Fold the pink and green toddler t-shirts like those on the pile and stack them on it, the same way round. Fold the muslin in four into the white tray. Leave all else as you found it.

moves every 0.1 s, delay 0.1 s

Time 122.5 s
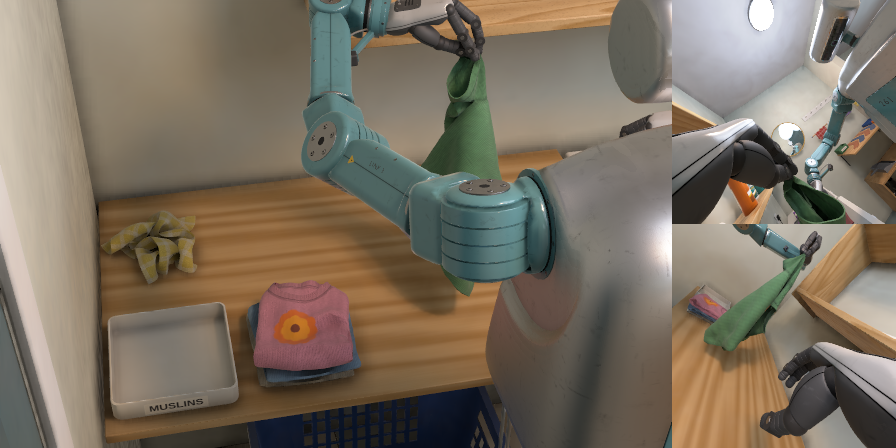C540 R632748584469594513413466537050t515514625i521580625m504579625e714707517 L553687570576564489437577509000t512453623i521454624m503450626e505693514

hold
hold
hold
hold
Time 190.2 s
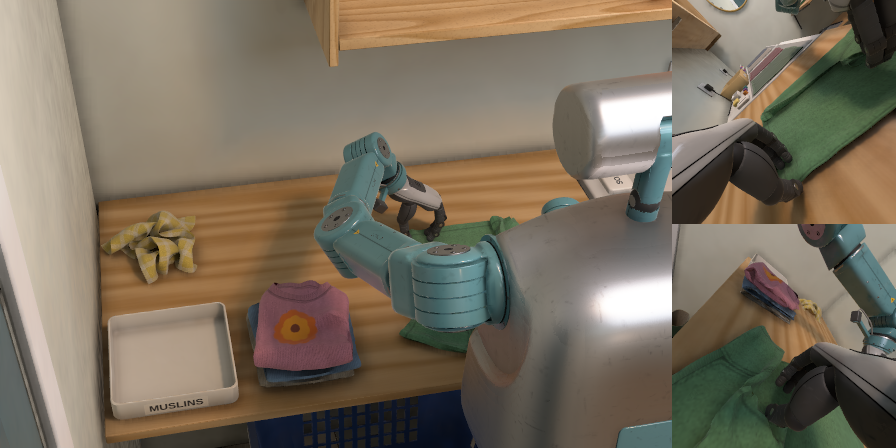C540 R566803558496600501404496528027t515526624i521568625m504568625e662769552 L543807606500600500403500476027t515474625i521433625m504433625e509749535

R489493498500501500500 Lm499499500
R486490497500502499500 Lm500499500
R482490495500503498500
R479493494499504499500 Li500498500
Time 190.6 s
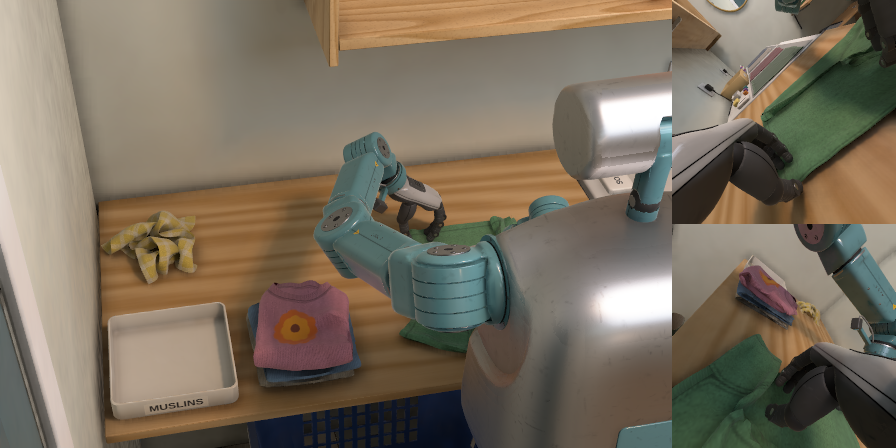C540 R560801557496600501405496530027t515526624i521568625m504568625e656769553 L543807607500600500403500476027t515474625i522433626m504432625e508749535

R478495492499504499500
R477496492500505498500
R476497492500505498500
R477498492500505499500
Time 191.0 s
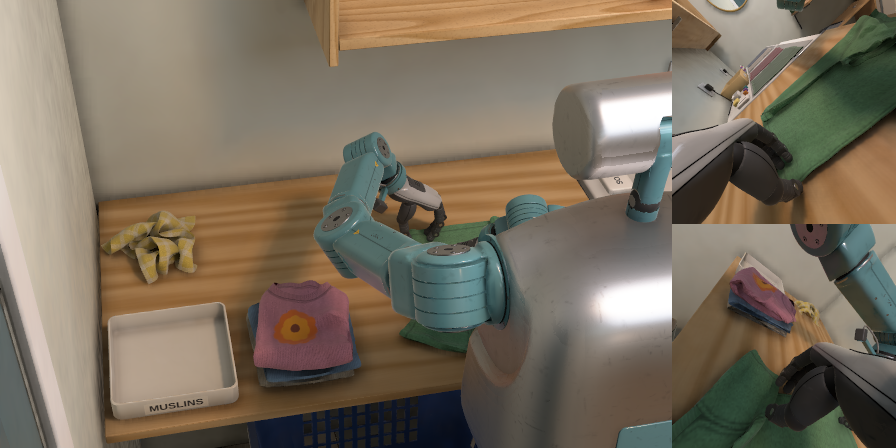C540 R551798554499600500407499536027t515526624i521568625m504568625e644769552 L543807606500600500403500476027t515474625i521432626m504432625e508749535

R480501492500504499500e479497496
R482507491499504500500e483494499
R486514493500503500500e489493502
R491519496500502500500e495494504 Li499499499
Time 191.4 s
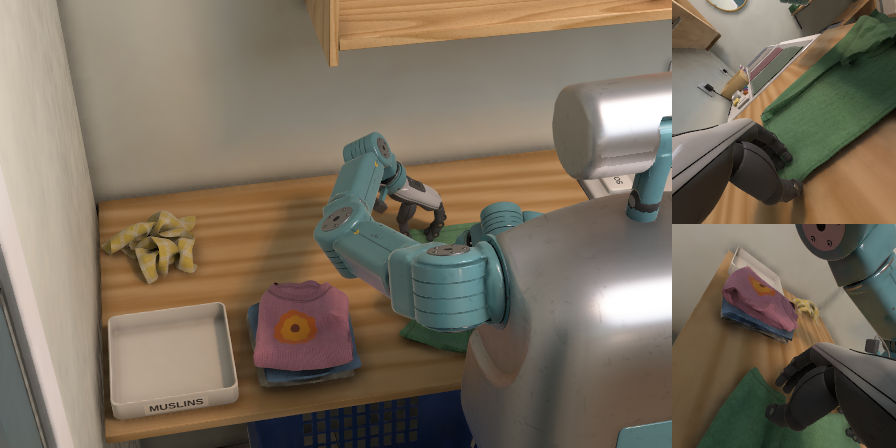C540 R542799550501600500409501542027t515526624i521568625m504568625e635767550 L543807606500600500403500476027t515474625i521432626m504432625e508749535

R496519498e499496504 Lm501499500
R499515500500501500500e501497504
R501510500e502497503 Li500499501
hold
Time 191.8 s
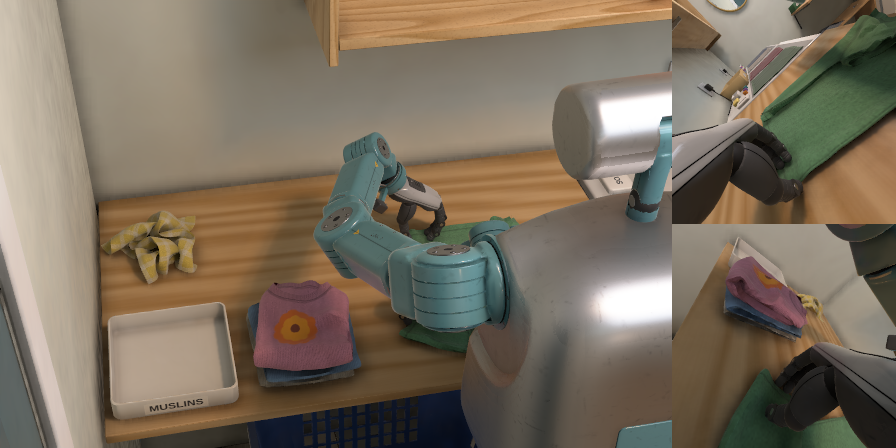C540 R540806549501600500410501544027t515526624i521568625m504568625e633765551 L543807607500600500403500476027t515474625i521432624m504432625e508749535

hold
R500502501 L500502500
Lm499500501
hold
R501502500t500504500i500495500m500496500 Lt500494499i500504500m500504500
R502503500e502498503 L501503500m500505500
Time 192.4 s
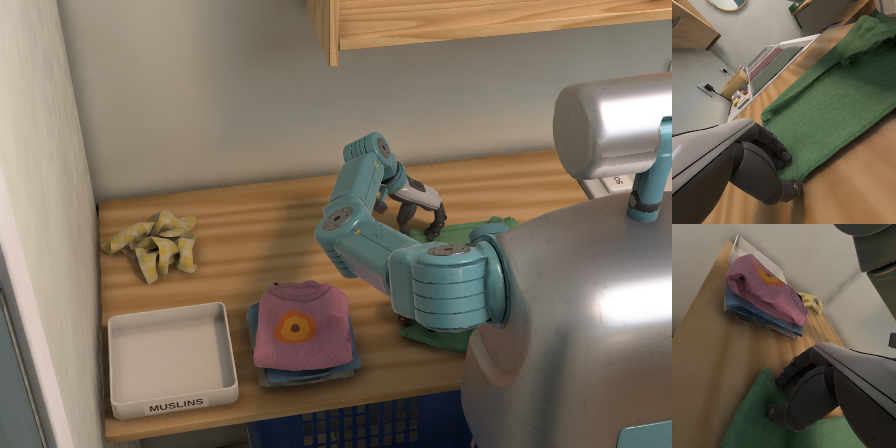C540 R540807549501600500410501544027t515526624i521568625m504567625e633764552 L543807606500600500403500476027t515474625i521432625m504432625e509749535

R502503499t500504500i500494500m500496500e503496505 L502503500t500494500i500505500m500505500
R502503499t500504500i500494500m500496500e503495505 L501503500i500505500m500505500
R502503500t500504500i500494500m500496500e503497504 L500503500t500497500i501504500m500505500
R503503500t501504500i500494499m500496500e504499502 L500503500t500495500i501505500m500505500
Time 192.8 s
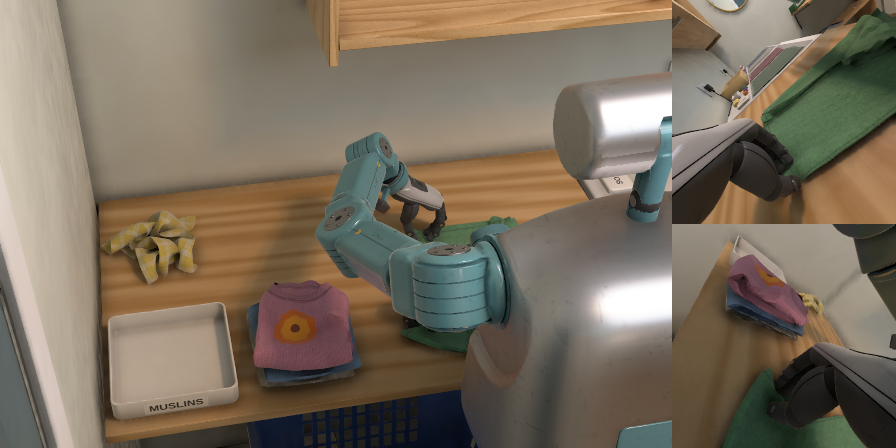C540 R540807548501600500410501544017t514529624i521561626m504562625e633763554 L544807607500600500403500476015t515468625i521438625m504438625e509749535

R503503500t501504500i500494499m500496500 L501503500i500505500m500505500
R503503500t500504500i500495500m500496500 L501503500t500495500i500504500m500505500
R503503499t500504500i500496500m500496500 L501503500t500495500i500505500m500505500
R503503499t500505500i500495500m500496500 L501503501t500495500i500505500m500505500
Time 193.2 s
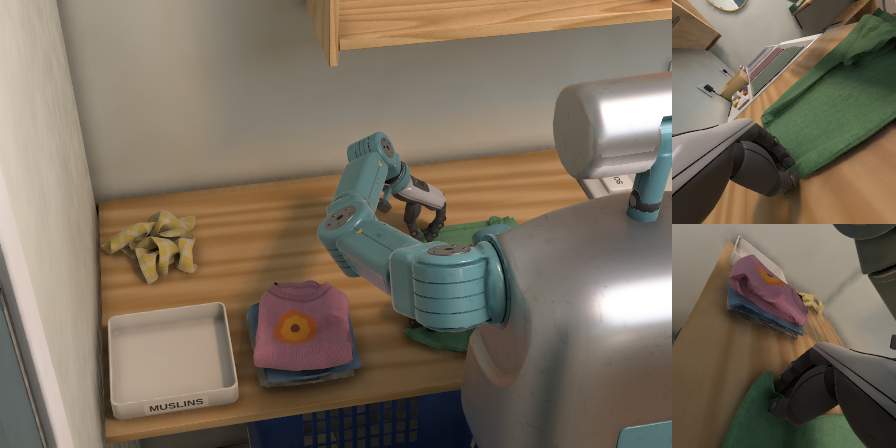C540 R541807548501600500410501544008t515533624i521554625m504557625e634762554 L545807607500600500403500476004t516463625i521443625m504444625e510749536

Rt500505500i500494499m500496500 Lt500494500i500505500m500505500
Rt500505500i500494498m500496500 L500504500i500506500m500505500
Rt500506500m500495500 Lt500496499i500506499m500506500
Rt501501499i499498499m500495500 Lt500489497m500503499
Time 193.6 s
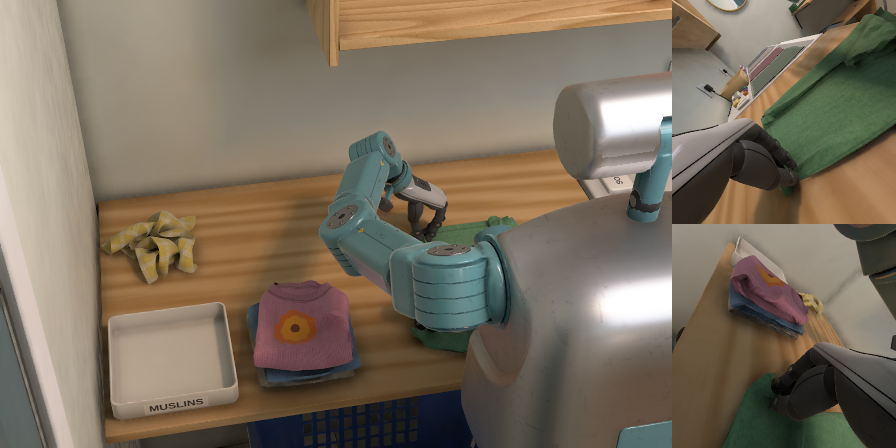C540 R542807547500600500410500544000t515536625i522551626m504553625e635762554 L545807607500600500403500476000t515463626i521447626m504448626e510748536

Ri499499500m500495500 Lt502475491i498513494m501507496
Rt502515495i498491497m500496497 Lt503463484i497520490m501510494
Rt503528489i498483492m500494495 Lt504459480i497523488m501512493
Rt505538482i497477488m501490493
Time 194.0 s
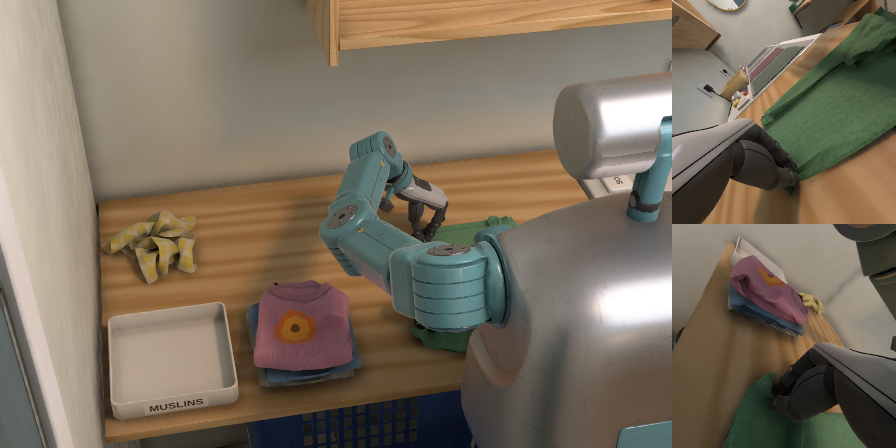C540 R542807548501600500410500544000t515536625i521551626m504549626e635762554 L545807607500600500403500476000t515462626i521449626m504450626e510749536

R501502501i498477488m501490494 L499503499
R502499500500499501500 L499501499
R503493500501497503500 L500498499500500501500
R506485499502495504500m503491495 L501493499500500502500
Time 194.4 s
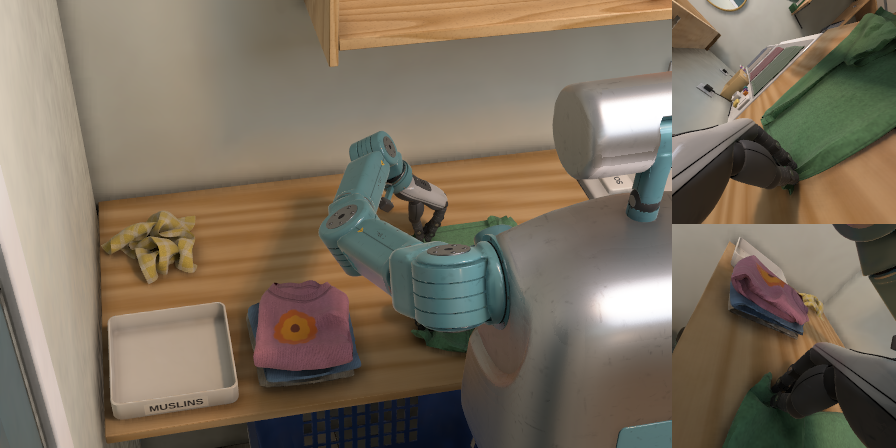C540 R542807547500600500410500544000t515540624i521551626m502549624e635762555 L545807607500600500403500476000t516461626i522449626m503453624e510749536

R509479499502493505500 L502489500499500503500
R511478499502491507500 L502489501499500504500
R513481500502489508500 L504490501499501505500
R515484501502489508500 L504493501499501505500
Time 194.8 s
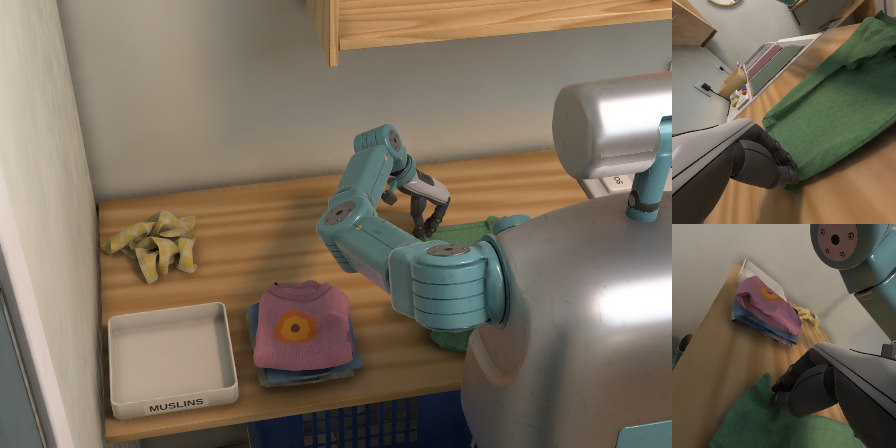C540 R545799547492600502406492534000t515540624i521551626m506550625e642761558 L546803607495600499403495476000t516461626i522449626m503453624e509747536

R516487501502489508500 L505495501499501506500
R516490501502489508500 L505496501498501506500
R517492502502489508500e532491507 L505496501498501506500
R518494503501489509500 L506497501499500506500
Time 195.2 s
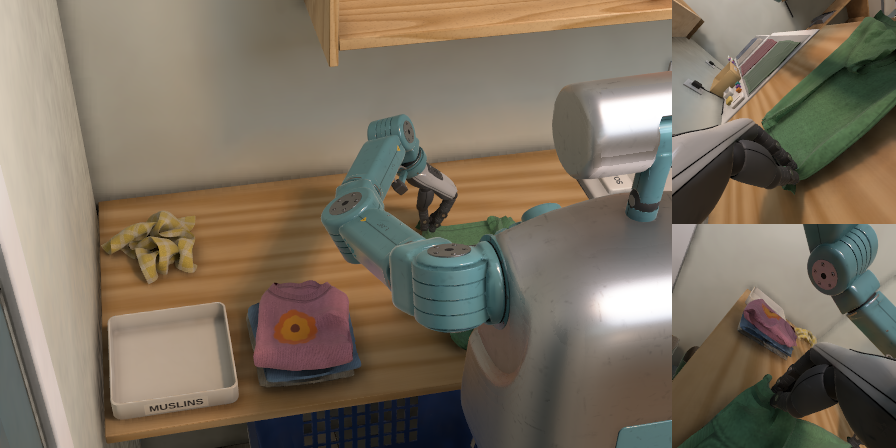C540 R551793548480598503404479518000t515540624i521551626m506550625e655759561 L547801608487599497403487477000t516461626i522449626m504453624e512744539

R519495503500489509500 L507498501499500506500
R519496502500489509500 L507500501498501507500
R519497503500489508500 L508499502498501506500
R518499503500489508500 L507500502499501506500
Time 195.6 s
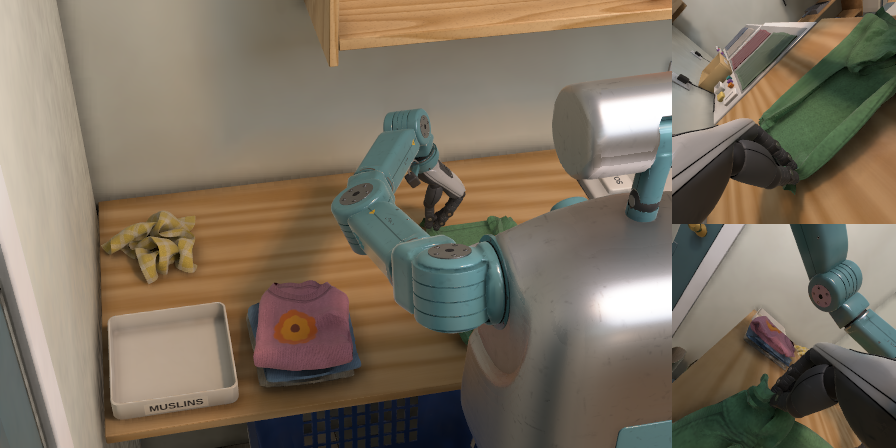C540 R559790549466594500406466502000t515540624i521551626m506550625e669755563 L550800608478597495405477479000t516461626i522449626m504453624e516742541

R517501503499488508500 L507501501499501506500
R516504501498487508500 L507501501499500507500
R513505502498489508500 L506502502499500506500
R511506503498491506500e475426526 L506503501499500505500
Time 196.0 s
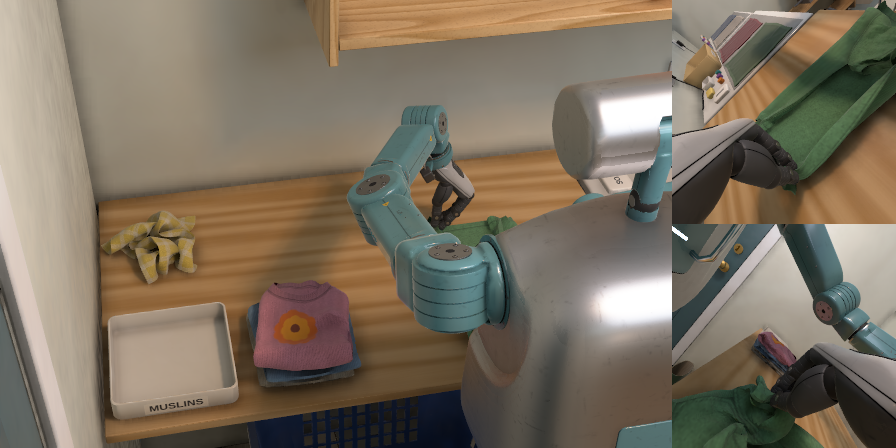C540 R566791549456590492412455486000t515540624i521550626m506550625e678743566 L552800608469595494407468480000t516461626i522449626m504453624e521739544

R511507507499494504500e466430521 L504503501499500504500
R513508508500493504500e473456510 L503502501499500504500
R515510505499491505500e481481504 L506503501499500505500
R517513503497489506500e487497502 L508504501499500506500
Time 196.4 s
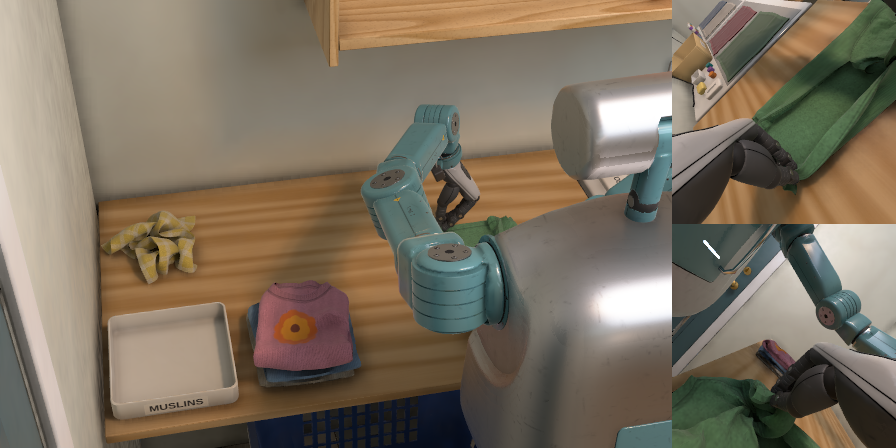C540 R570793552450585487418448478000t515540624i521550626m506550625e667719574 L554801609463592492410462481000t516461626i522449626m504453624e527738545

R515515503497489506500e494508500 L507506501499500506500
R513515502498491505500e498514499 L505505502499500505500
R510512501498494503500e500513499 L504504501
R506508500499496502500e501510499 L502503500500500502500
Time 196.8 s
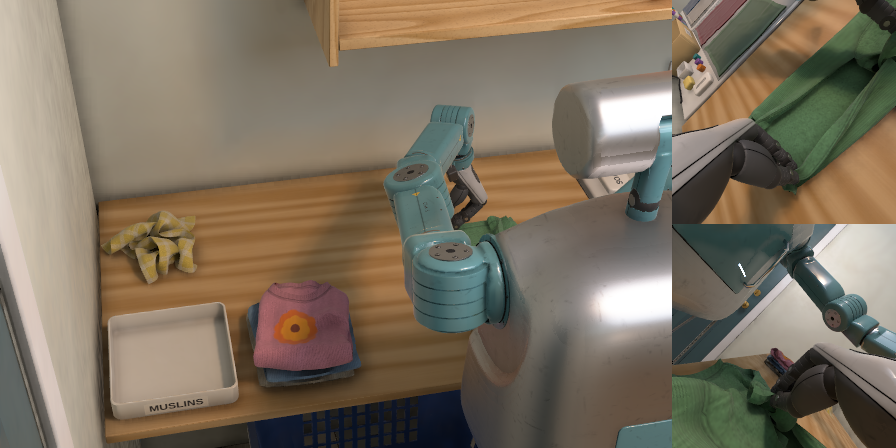C540 R577799553445580476426440468000t515540624i521550626m506550625e664721574 L557803609455589490413454481000t516461626i522449626m504453624e536736547

R502503500
R500501500500499500500
R500500500
hold
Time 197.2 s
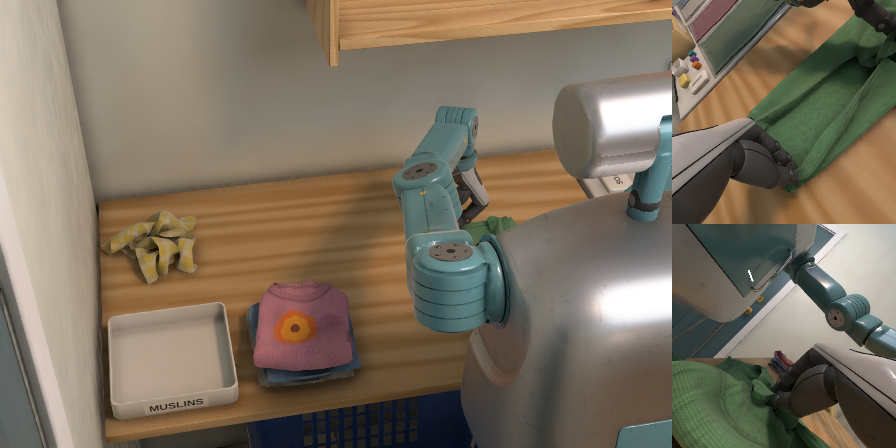C540 R578801553445579473429439466000t515540624i521550626m506550625e664723574 L557803609454588490414453481000t516461626i522449626m504453624e538736547

hold
hold
R506499501501500499500 L501500501500500499500
R511498502502500497500e512494499 L502500501500500498500
R513498501502500496500e513493499 L503500501501500498500e495498501
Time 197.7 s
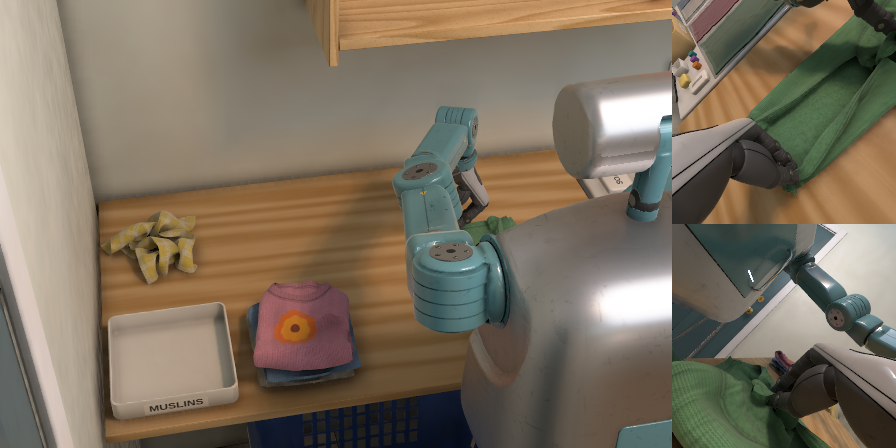C540 R579801553446580473428439465000t515540624i521550626m506550625e665722574 L557803610454588490414453481000t516461626i522449626m504453624e538736547

R512498501501500496500e511492499 L502501500501500498500
R508498501
R503499500500500499500
hold
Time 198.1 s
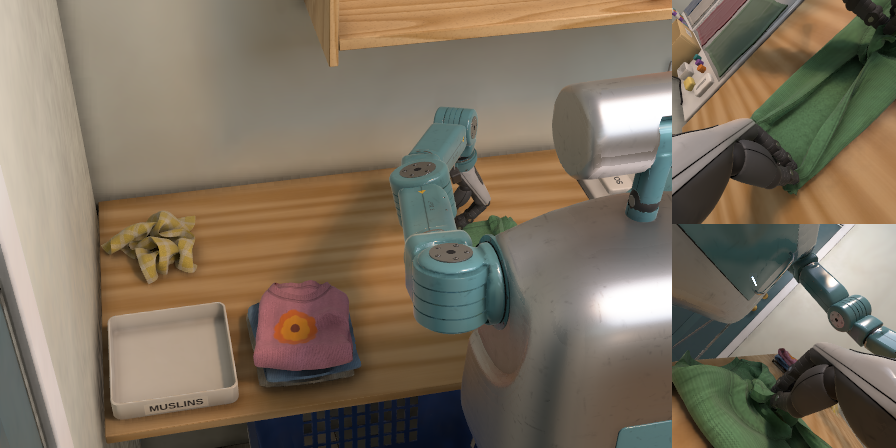C540 R584800554450583475425444464000t515540624i521550626m506550625e670720573 L558804610457590491412456481000t516461626i522449626m504453624e536736547

hold
hold
hold
R501501500502501495500e501496500 L502500501501500496500
R502502500505502491500t503528487i498483492m499494496e504491500 L504500501502500491500t503468485i498518491m501504497e486500500
